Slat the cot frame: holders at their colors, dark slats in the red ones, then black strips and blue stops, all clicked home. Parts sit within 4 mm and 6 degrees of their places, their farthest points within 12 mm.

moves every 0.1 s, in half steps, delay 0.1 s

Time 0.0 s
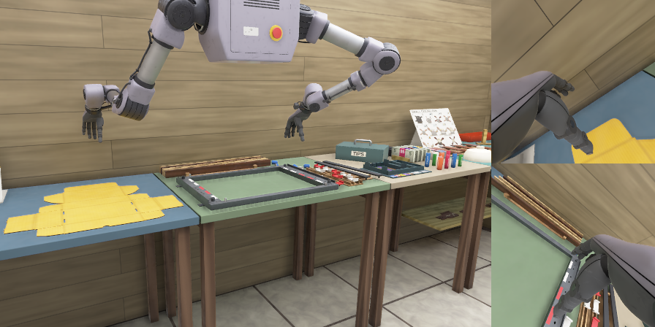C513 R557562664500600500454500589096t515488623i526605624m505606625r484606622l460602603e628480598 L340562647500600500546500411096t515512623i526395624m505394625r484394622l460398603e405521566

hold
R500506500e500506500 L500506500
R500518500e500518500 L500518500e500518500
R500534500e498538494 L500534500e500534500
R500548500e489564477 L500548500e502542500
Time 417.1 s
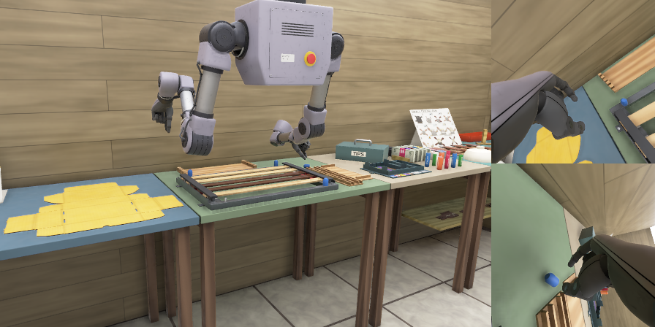C513 R581599733553584487541488590018t515523624i523570626m505543574r489540566l473537559e571548641 L417550639500600501547500412026t515482624i523425625m505457574r489460566l473462559e460551562

R504540496502498500500
R506540496
R506538496
R506526498
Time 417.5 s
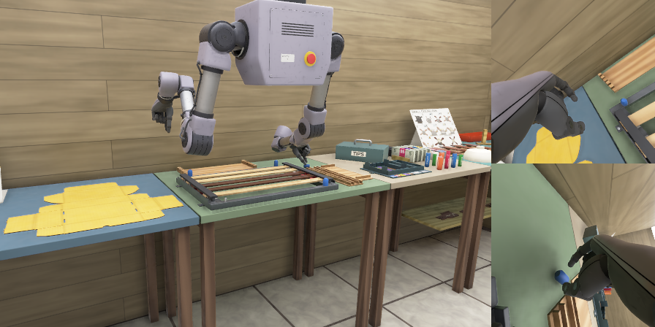C513 R582607732553584488541487590018t515523624i523570626m505543574r489540566l473537559e571548641 L417550639500600500547500412026t515482624i523425625m505457574r489460566l473462559e460551562

R504518498
hold
R502502500
hold
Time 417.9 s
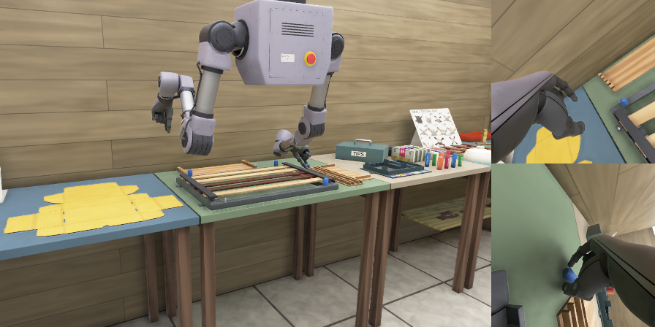C513 R583611732553584488541487591018t515523624i523570626m505543574r489540566l473537559e571548642 L417550639500600500547500412026t515482624i523425625m505457574r489460566l473462559e460551562

hold
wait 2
R498500500
hold
hold
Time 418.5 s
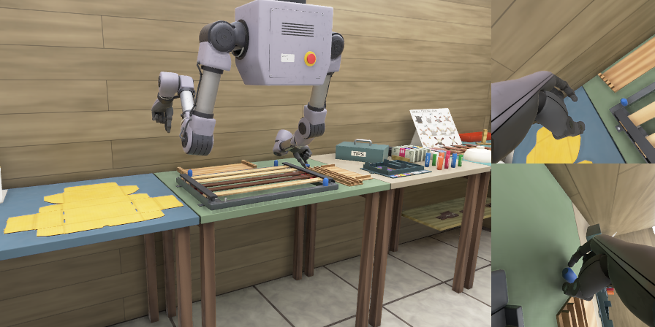C513 R583611732553584488540487591018t515523624i523570626m505543574r489540566l473537559e571548642 L417550639500600500547500412026t515482624i523425625m505457574r489460566l473462559e460551562

hold
Rt500501500i500497500
Rt500504500i499494500
hold
Rt500504500i499494500
Rt500504500i499494500
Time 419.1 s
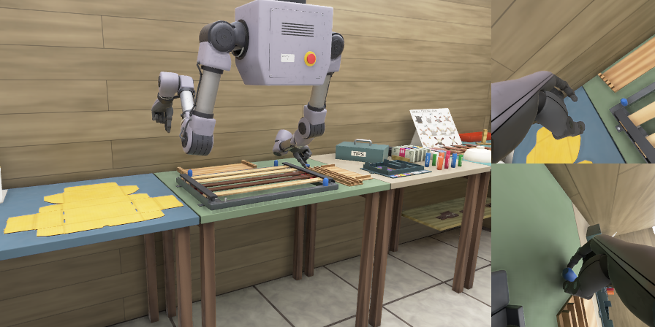C513 R583611732553584488541487591012t515527624i522564626m505543574r489540566l473537559e571548642 L417550639500600500547500412026t515482624i523425625m505457574r489460566l473462559e460551562

Rt500504500i499494499
Rt501502500
Rt501510497i499489496m500500498r500500498l500500499
Rt502518494i498483493m500500497r500500497l500500497
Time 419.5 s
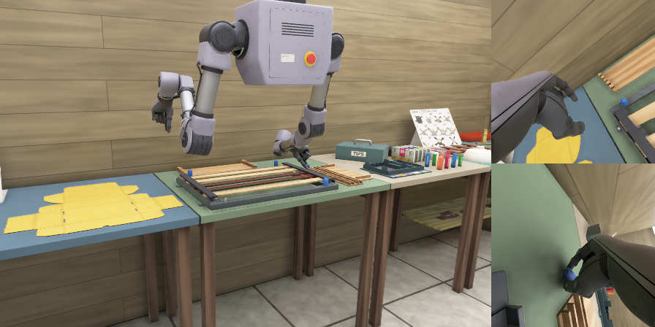C513 R583611732553584488541487591010t515527625i522561626m505543574r489540566l473537559e571548642 L417550639500600500547500412026t515482624i523425625m505457574r489460566l473462559e460551562

Rt502520493i498481492m500500497r500500497
R500498498t503520494i498480492m500500497r500500497l500500497
R500488498m500500497r500500497l500500498
R498476500500500502500t505519494m500500497r500500497l500500498
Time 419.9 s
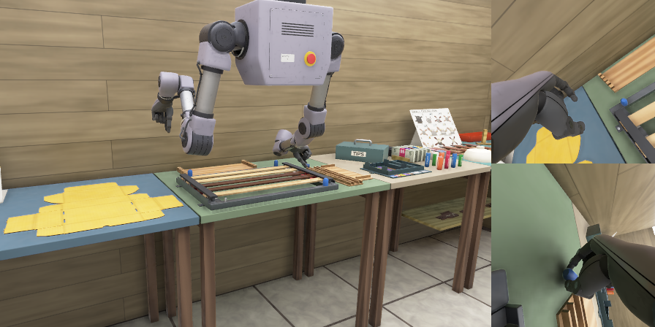C513 R583610732553584488541487591007t513529624i522560625m505543570r489540562l473537556e571548641 L417550639500600500547500412026t515482624i523425625m505457574r489460566l473462559e460551562

R492454502506504508500t505520494m500500497r500500497l500501498
R488438499511508515500
R482438497517510521500t505520494m500500497r500501497l500501498
R478448497519512525500
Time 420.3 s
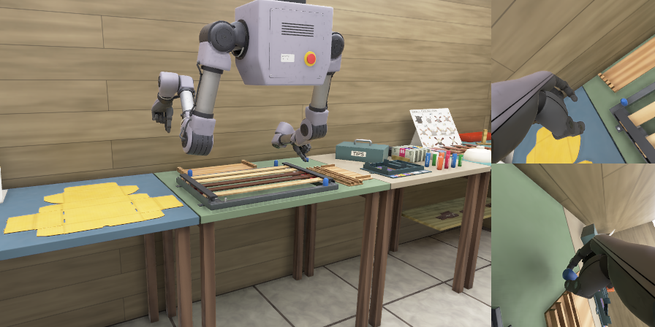C513 R580600732546588491545485588007t513529624i522560626m505543567r489540559l473538553e573549638 L417550639500600500547500412026t515482624i523425625m505457574r489460566l473462559e460551562

R476460495521512529500m500500497l500501498
R476472497523512529500m500501498r500501499
R476482495523514529500
R474488497521514529500
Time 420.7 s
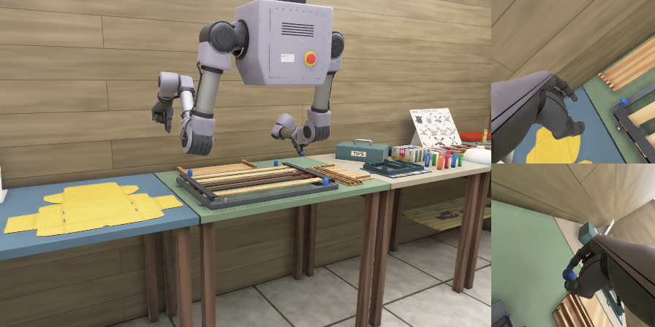C513 R575593732526596503556482581008t513529624i522560626m505544564r488542557l472539551e575551633 L417550639500600500547500412026t515482624i523425625m505457574r489460566l473462559e460551562

R476492497521512527500
R476494497523512527500
R476496495523514529500
R474498495521512529500t506520494m500501499r500501499l500501500
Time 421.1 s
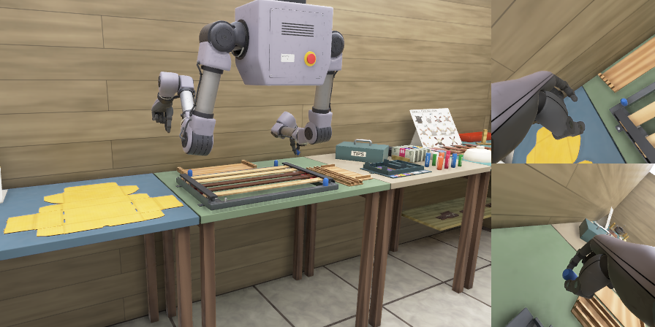C513 R569591731509598515565483574008t513529624i522560626m505544563r488542556l472539551e575552628 L417550639500600500547500412026t515482624i523425625m505457574r489460566l473462559e460551562

R474500495521512529500
R476502495521512529500
R476502495523514529500
R476502495523514529500
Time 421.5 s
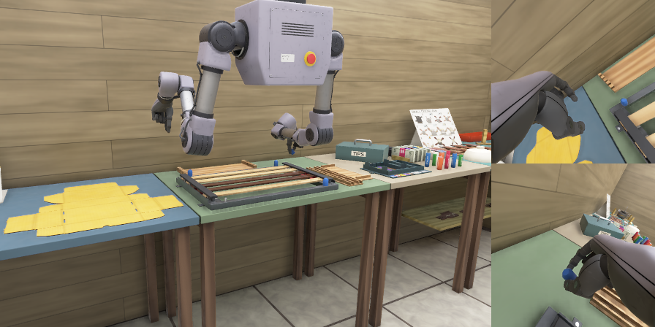C513 R563591731488594532576488564008t514529624i522560626m505545562r488543555l472540551e576553623 L417550639500600500547500412026t515482624i523425625m505457574r489460566l473462559e460551562

R474502495523512529500
R476502495521512527500
R474502495523512529500
R472502495523512529500
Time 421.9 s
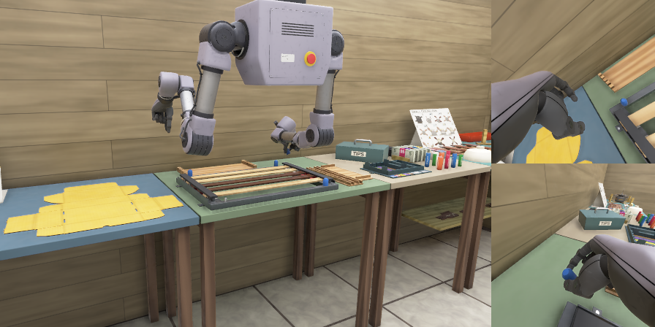C513 R557591730474584548584495554008t514529624i522560626m505545562r488543555l472540551e575553617 L417550639500600500547500412026t515482624i523425625m505457574r489460566l473462559e460551562

R474502495523512529500
R474500497521512529500
R474500497523512529500
R474500497521512527500
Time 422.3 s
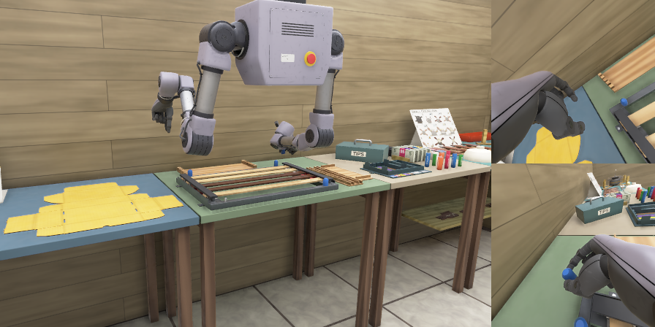C513 R551590730462568563588506547008t514529624i522560626m505545562r488543555l472540551e574553612 L417550639500600500547500412026t515482624i523425625m505457574r489460566l473462559e460551562

R480500497517510521500
R486500497511506515500
R494500498506502508500
hold
